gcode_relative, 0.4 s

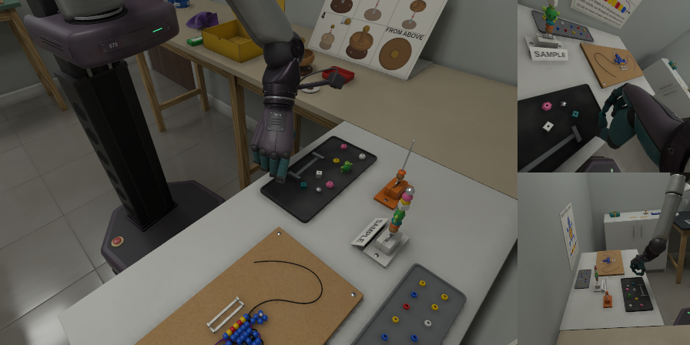R 583 16 49, 0 -1 -100, 47 -88 0, 3, tips 17 33 107, 19 58 108, 6 44 67, -10 40 60, -21 40 54. Camera 842 -355 477, -48 55 -68, 78 63 -4

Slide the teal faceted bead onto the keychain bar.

G91 G1 X62.7 Y43.8 Z53.3 A0.3 B-0.2 C10.1 S0.0
M100 (middle) 0.0 0.0 -3.3
M100 (ring) 0.1 0.9 -1.8
M100 (little) -0.4 1.5 -2.9
